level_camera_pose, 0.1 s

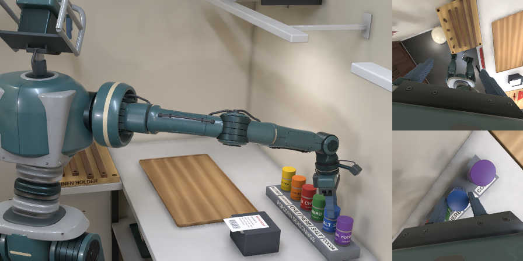R 437 828 1601, 20 98 -8, -33 -1 -94, 50. L -461 416 1991, 0 100 0, 97 0 -23, 110. Base. Camera 933, 1 35 94, 100 -4 0
R609707650520598492467499406050 L385604748500600500597500477110 B500500500

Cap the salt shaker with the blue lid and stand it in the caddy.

R609707650519598492467499406058
